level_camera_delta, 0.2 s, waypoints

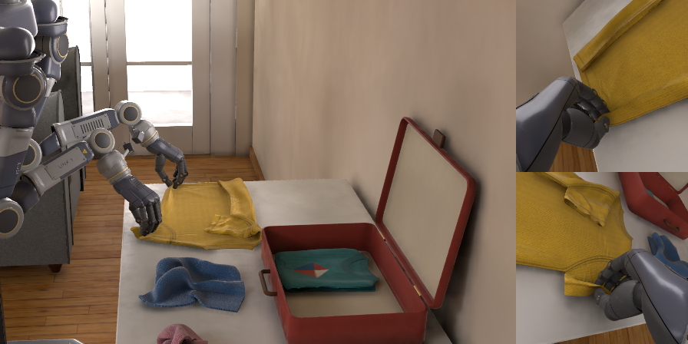R -265 844 1849, 0 100 0, 94 0 -35, 0, tips 16 46 119, 21 60 124, 4 60 123, -12 60 122, -28 62 110. L -231 844 2143, 0 100 0, -99 0 -13, 0, tips 16 -45 119, 21 -59 124, 4 -60 123, -13 -59 122, -28 -61 109. Base. Camera 858, 1 35 94, 100 -2 0

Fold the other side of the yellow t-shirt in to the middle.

R502501499500500500500t502515493i499486495m500495499r500498500l500497500 L501502500500500501500t502484493i499514495m500506498r500503500l500503500 B500500500
